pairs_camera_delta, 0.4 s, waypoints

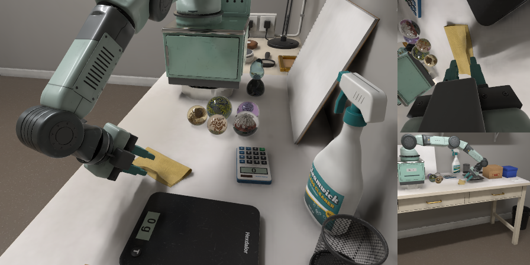R -123 67 604, 47 31 83, -46 89 -7, 28. Camera 425, -2 -84 -54

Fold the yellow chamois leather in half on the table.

position x=+6 y=-12 z=+1 rotation rx=-15.4 ry=-6.7 rz=+11.0 grip=+11
